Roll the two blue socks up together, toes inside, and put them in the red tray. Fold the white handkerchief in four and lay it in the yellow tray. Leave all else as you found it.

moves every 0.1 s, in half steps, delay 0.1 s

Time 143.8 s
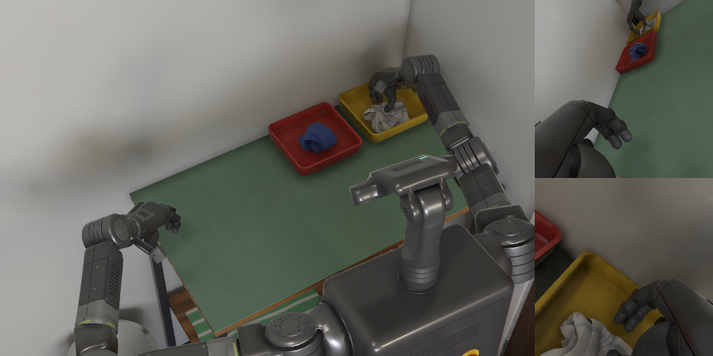C549 R577890651499600501450499587030t515525624i524570625m506570625r490540566l479539559e613843557 L447862521510598518452521415044t515483624i524424625m506424625r490460566l479461560e434824417

Rt500497500
hold
R503504497t501497500
Rt501497501
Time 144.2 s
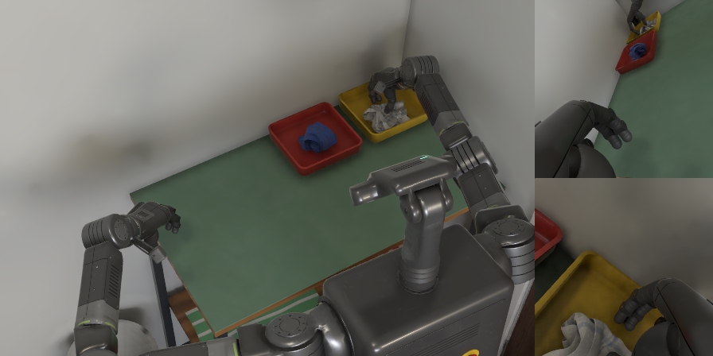C549 R576890652500600501450499587032t515524624i524571626m506571626r490540566l479539559e612843557 L447863521510598518452521415044t515483624i524424625m506424625r490460566l479461560e434824417

Rt501496501
Rt501500501i500497500m500497500
R501504496t500504500i500495500m500495500
R499504496i500494500m500495500
Rt500505500i500494500m500495500
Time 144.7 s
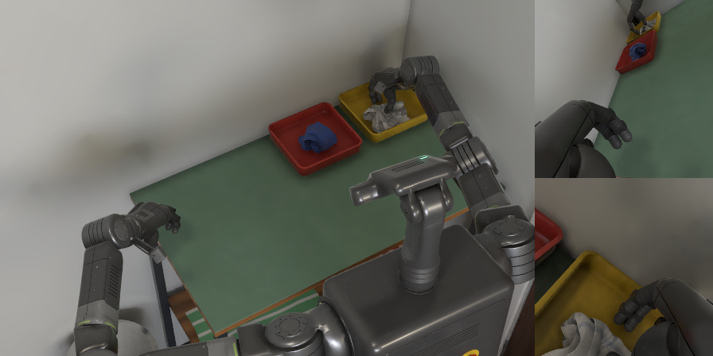C549 R576890651500600501450499587028t515525624i524568626m506568626r490540566l479539559e612843557 L447863521510598518452521415044t515483624i524424625m506424625r490460566l479461560e434824417

Ri500495500m500495500
Rt501504500i500496500m500496500
Ri500499500m500499500
Rt501506499i500496499m500497499r500500499
